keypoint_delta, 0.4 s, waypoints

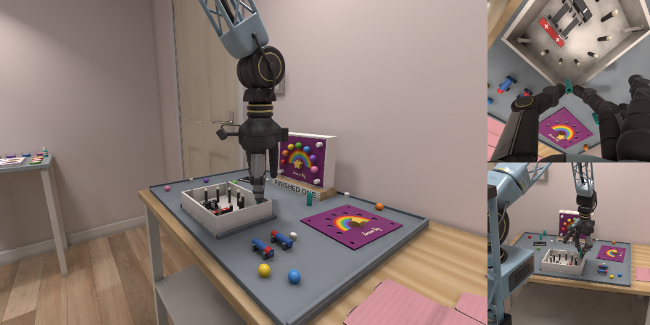R 39 188 545, 1 100 5, 16 -6 99, 11, tips 0 -18 176, 30 111 167, 0 17 178, -30 111 167. Camera 280, 0 22 98, 100 1 0

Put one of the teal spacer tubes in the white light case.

R500503500502500511498501489t500501499i500501500m500498499r500501500
